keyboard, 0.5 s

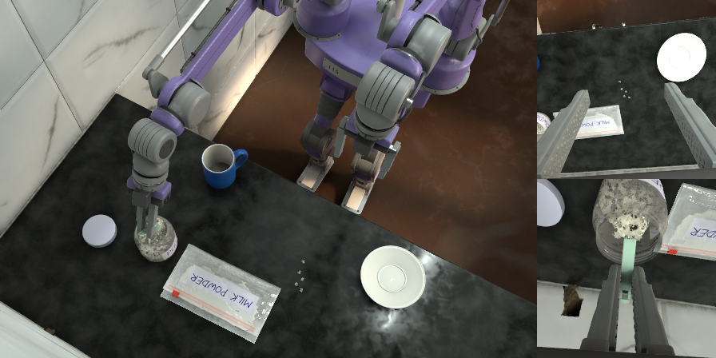R -247 1205 445, -17 89 -43, 93 0 -36, 11. L 187 991 504, 0 100 0, 87 0 -49, 80. Camera 1346, 1 90 43, 100 -1 0

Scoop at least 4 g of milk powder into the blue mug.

R> d36 r29 w32 i3 q11 l1 x11
